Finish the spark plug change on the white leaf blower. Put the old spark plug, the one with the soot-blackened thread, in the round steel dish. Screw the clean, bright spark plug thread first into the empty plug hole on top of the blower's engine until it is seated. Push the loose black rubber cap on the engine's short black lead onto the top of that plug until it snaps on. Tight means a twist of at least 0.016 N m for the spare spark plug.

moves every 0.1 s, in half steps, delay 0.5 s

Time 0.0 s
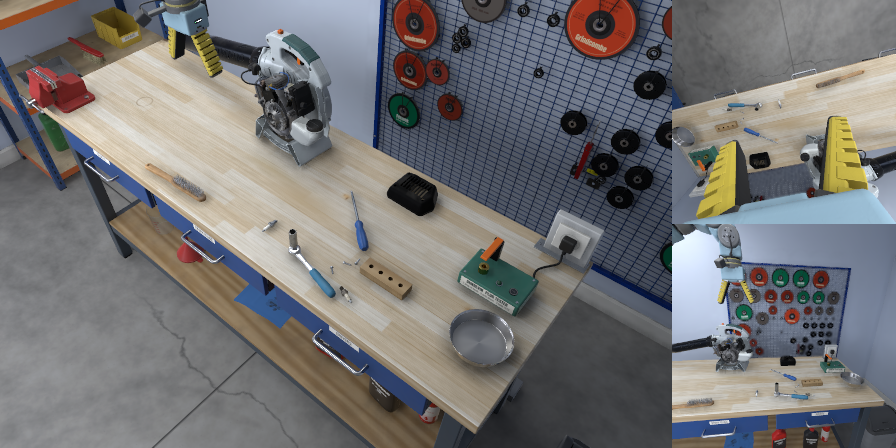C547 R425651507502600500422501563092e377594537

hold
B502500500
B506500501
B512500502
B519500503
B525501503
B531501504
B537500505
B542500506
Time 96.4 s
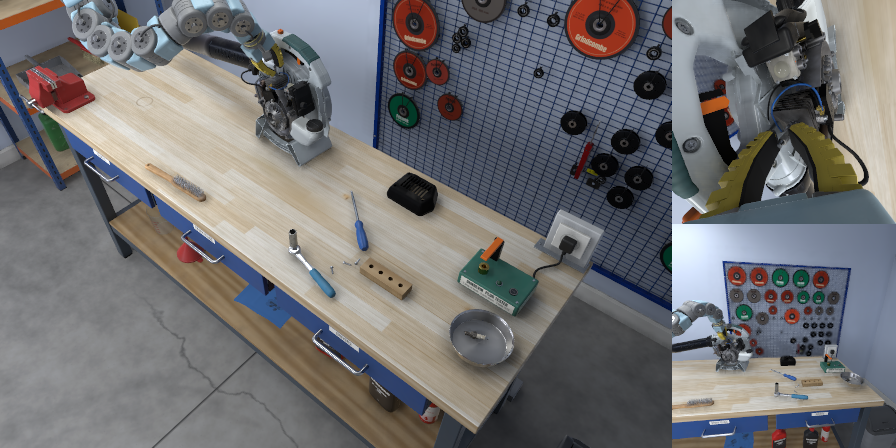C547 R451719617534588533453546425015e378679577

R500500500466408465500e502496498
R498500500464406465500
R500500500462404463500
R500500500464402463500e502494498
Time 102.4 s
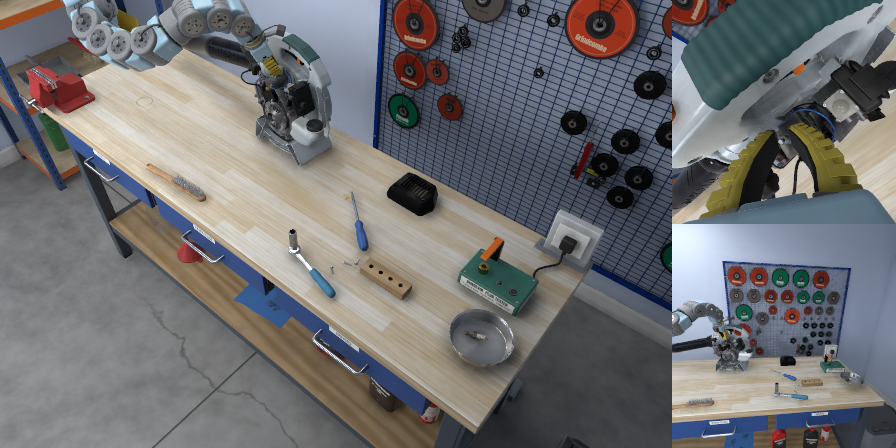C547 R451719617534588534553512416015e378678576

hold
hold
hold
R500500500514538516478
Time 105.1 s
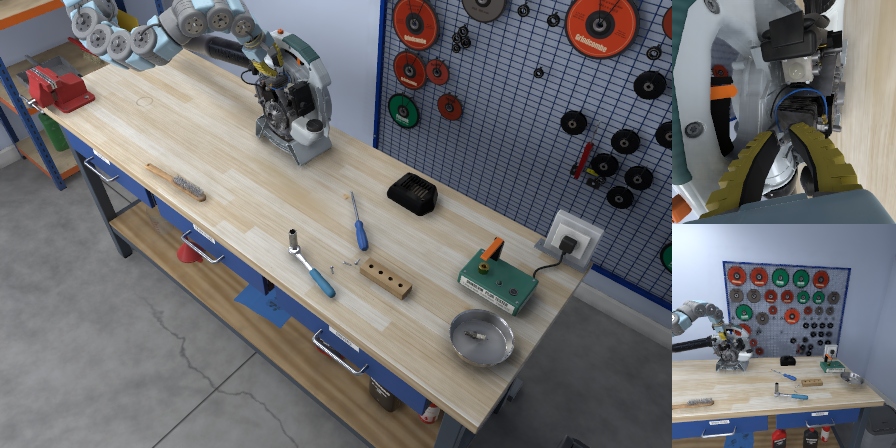C547 R452719617534588534480542411016e378679577

R500500500480446479500
R500500500493482493500
hold
R500500500
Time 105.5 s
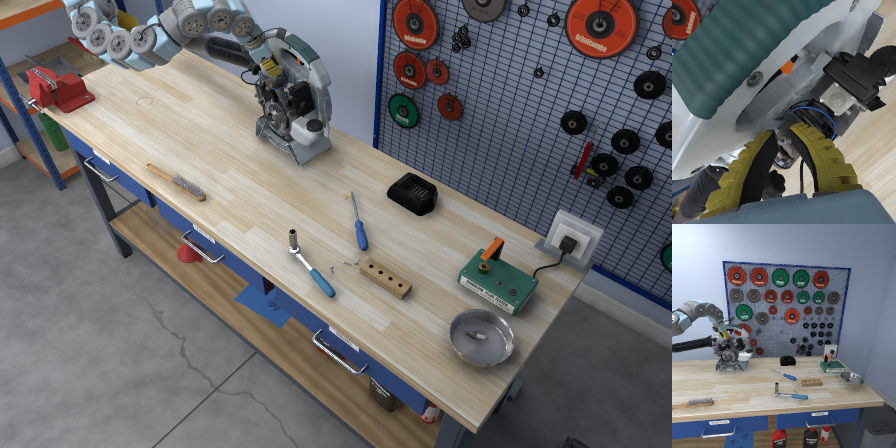C547 R452719617534588534543517412016e378678576

hold
hold
hold
R478488481501500496503
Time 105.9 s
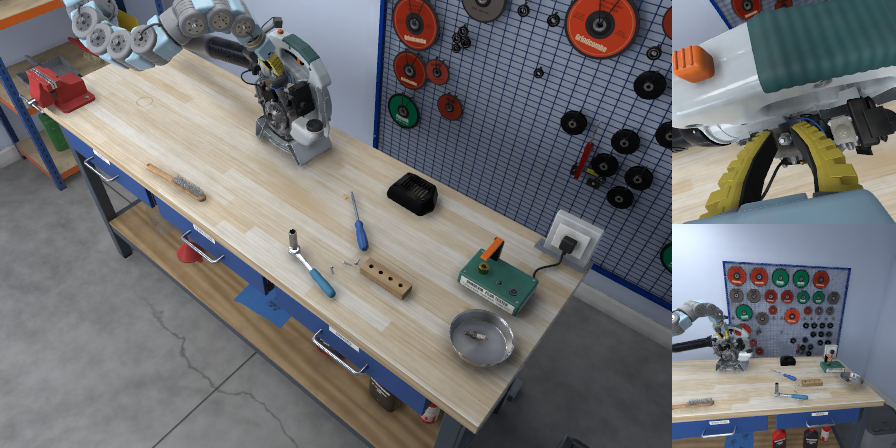C547 R452719617533588534571500430022e378678576

R456474466503500490528
R442474466504500488500e428490446
R438478482503500488530e423496456
R434488496506500487500e419520472
R438496512508500485500e421534488
R453508524506500483500e429532501
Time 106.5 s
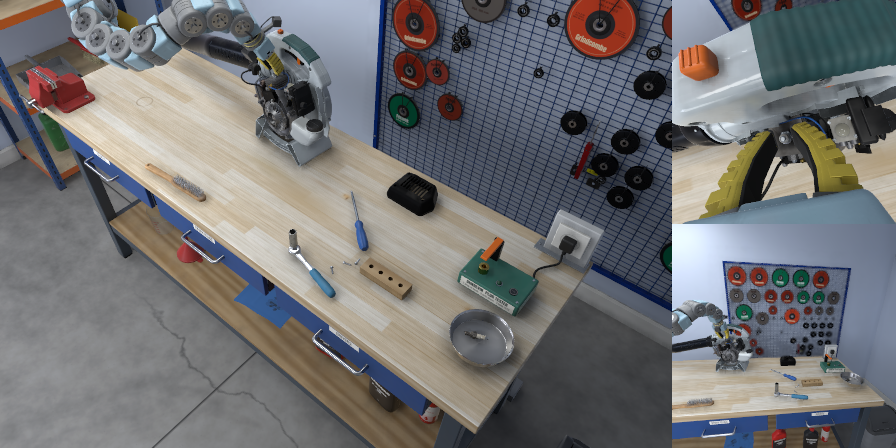C547 R448717615536587534571498429029e372677571

R468518532506500483500
R480516528506500487500
R488510519505500493500
R493506509502498496500
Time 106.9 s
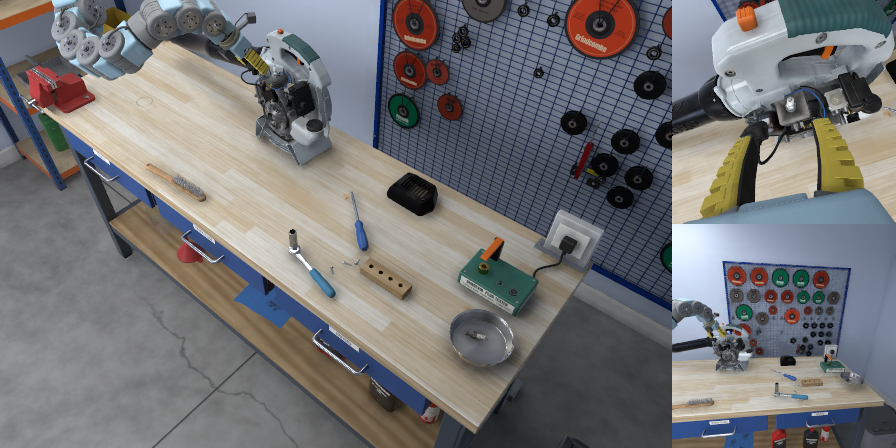C547 R435713612545582536570493429068e355679565

hold
R500500500500500498500
hold
hold
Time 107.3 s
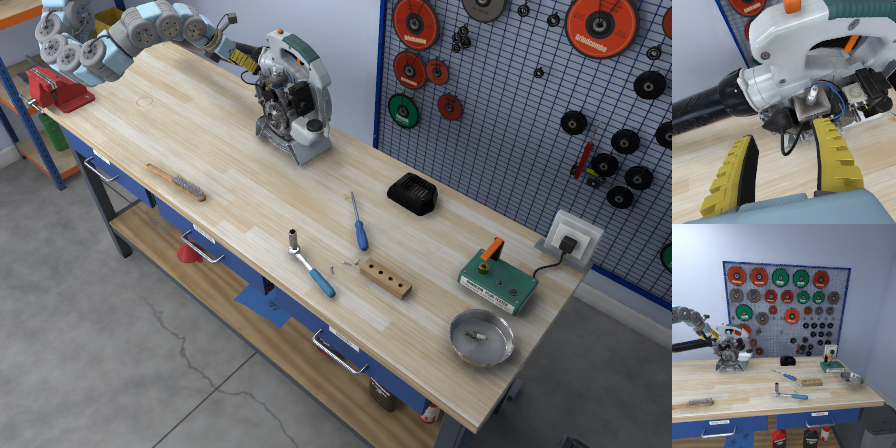C547 R428716618553576538568488428068e345684567

R515518510499498504500
R528536520499498508500
R525534521
R517526512
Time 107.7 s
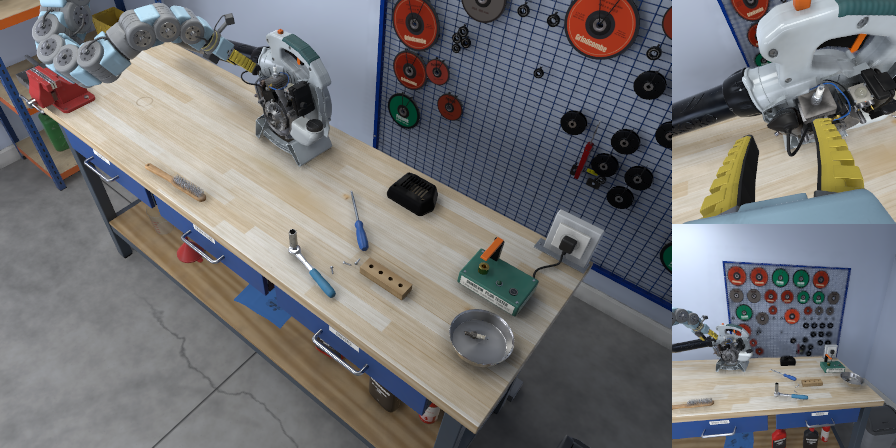C547 R428716619555574539569487428068e344684567

R507514507
R501504504
R500502500
R500502500500500502500
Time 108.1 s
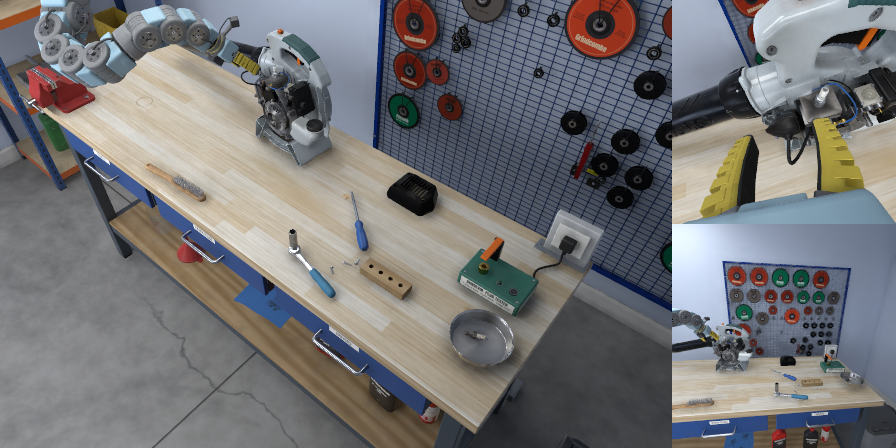C547 R432721621552576539570489429068e350687570

hold
R500500500500500500463
hold
hold
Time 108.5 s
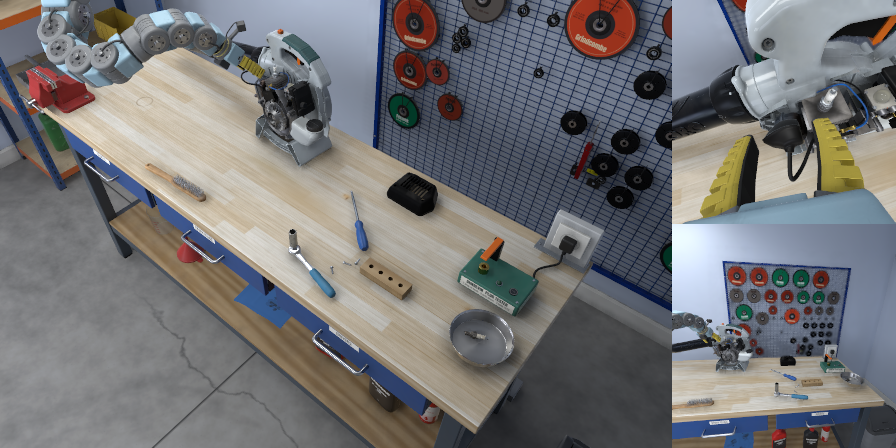C547 R433724623552576539570489429068e351688571

hold
hold
hold
hold
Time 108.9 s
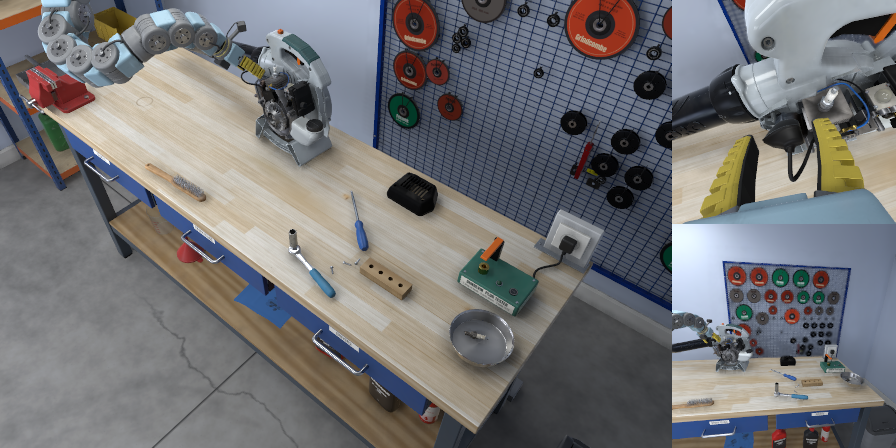C547 R433724623551577539570489429052e351688571

R500500500500500500496
hold
hold
hold
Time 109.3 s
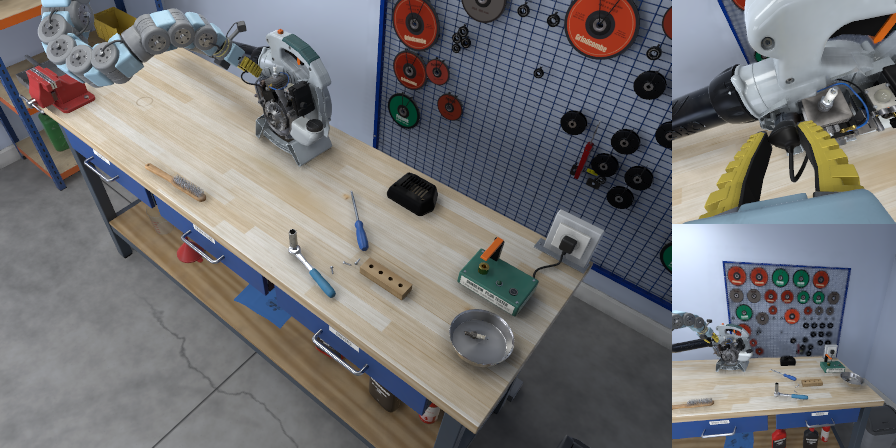C547 R433724623551577539570489429035e351688571

hold
R510478499511498491500
R519456496524498485500
R525454491529498481500e483520488
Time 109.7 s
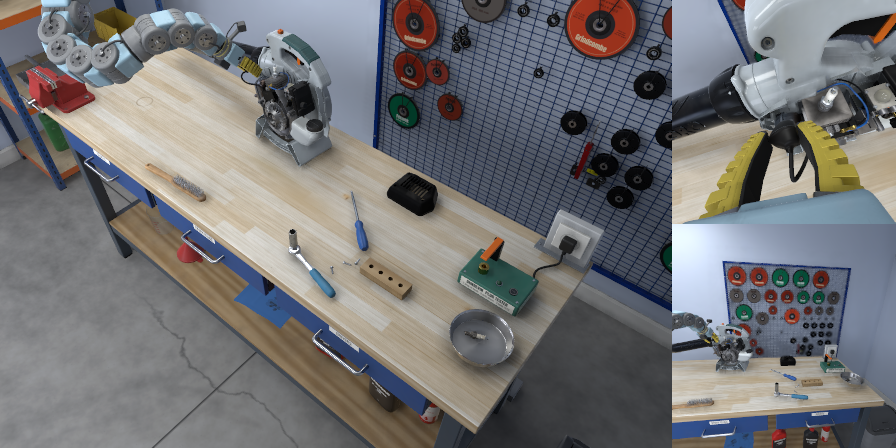C547 R433724623551577539570489429035e351688571

R529460492529498481500
R536468488529500481500
R540480489527500479500
R540490487525500481500
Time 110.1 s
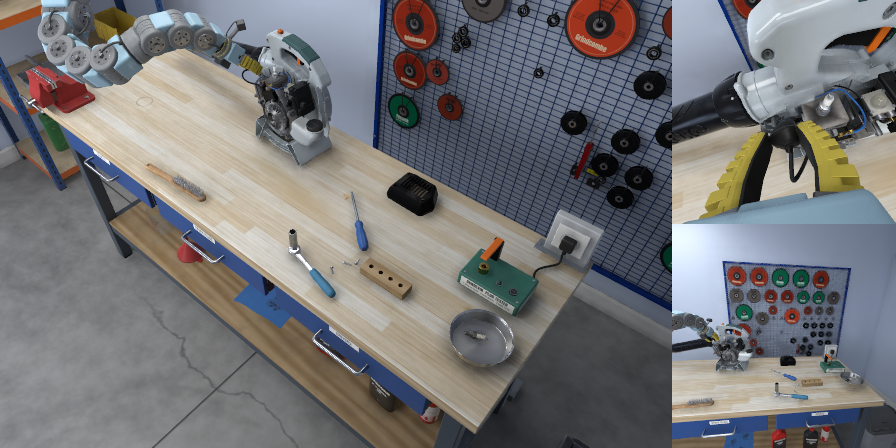C547 R436718622556568548570493429035e350689570

R536494488520500484500
R527498491513500490500
R515500496509500495500
R506500497504500497500
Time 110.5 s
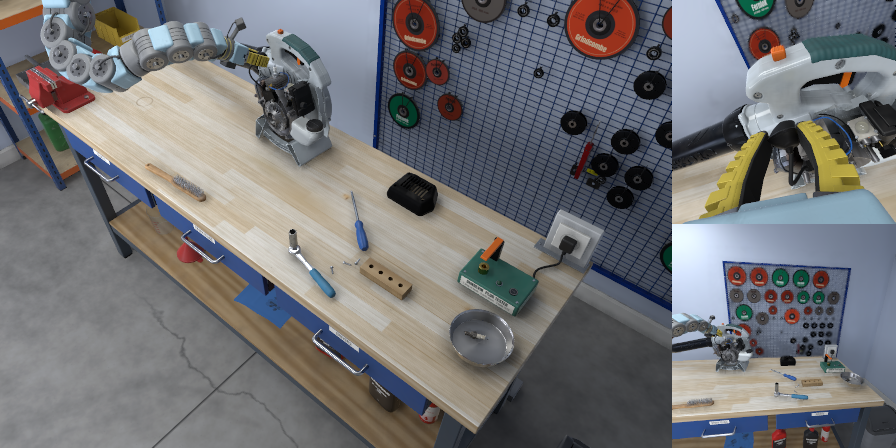C547 R443713620562550560570497429035e349697570

R504500499
R502500500
hold
hold
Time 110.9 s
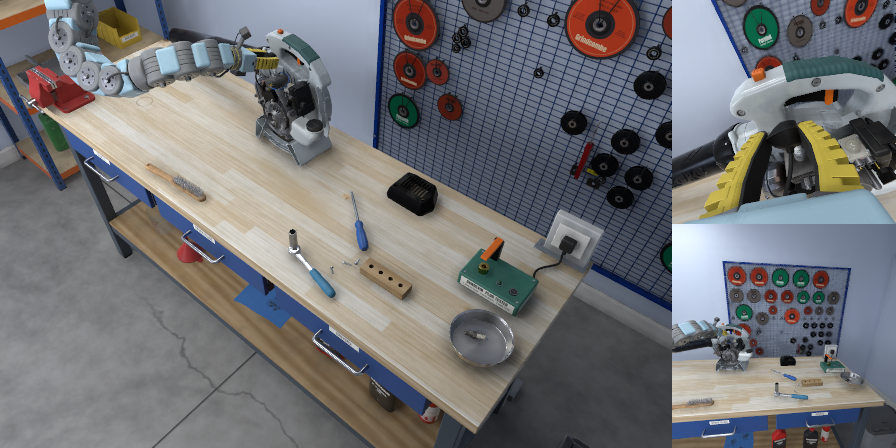C547 R449712618565538566571500429038e351704573

hold
hold
R500502498494504503500
R500502498487508506500
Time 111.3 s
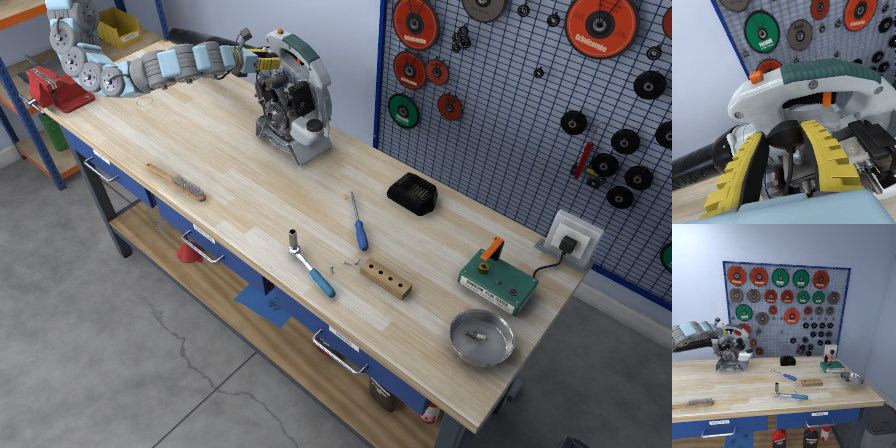C547 R449712618566537566571500429043e351704573

R500502500487510506500
R500500502487508504500e500472488
R500504502492504503500
R500506498
